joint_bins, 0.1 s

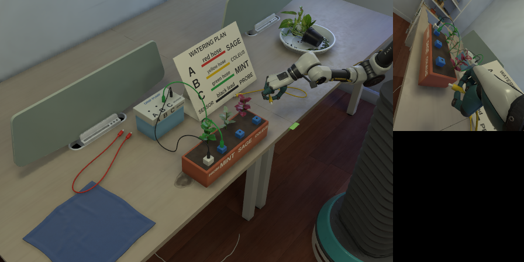R joints 0 24 114 10 -58 9, 492 -348 128, 29 -13 -95, 96 3 28, 3, tips 19 34 106, 18 58 108, 7 45 62, -10 42 56, -22 41 51. Torso joints 353. Base. Camera 1204 969 1296, -21 -71 -68, -96 29 0

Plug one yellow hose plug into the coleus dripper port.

128 128 131 135 130 108 0 128 128 128 128 128 128 128 128 128 128 128 128 128 128 128 128 128 128 128
